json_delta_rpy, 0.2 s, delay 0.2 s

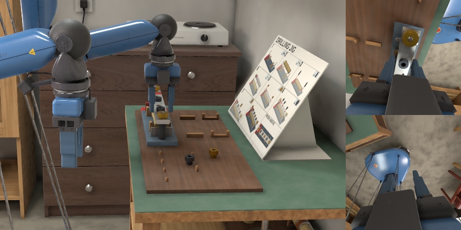R 244 -229 889, 0 0 -100, 0 -100 0, 46. L 394 272 838, 0 0 -100, -99 -15 0, 42. Base. Camera 445 -1202 1295, -1 95 -31, 100 2 4

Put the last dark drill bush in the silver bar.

{"left": {"position": {"x": 0.1, "y": -0.6, "z": 11.3}}}
